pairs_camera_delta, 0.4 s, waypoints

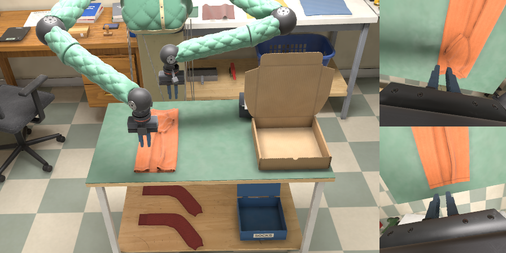R -173 66 1567, 3 78 63, 100 -3 -2, 16. L -75 -139 1808, 4 78 63, -100 3 3, 16. Base. Camera 1165, -4 -78 -62

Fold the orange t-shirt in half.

R: position x=+2 y=-2 z=+0 rotation rx=-0.1 ry=-0.1 rz=+0.1 | L: position x=+3 y=-1 z=+0 rotation rx=-0.1 ry=-0.1 rz=+0.1 | base forward=+4 left=-23 turn_left=-0.1
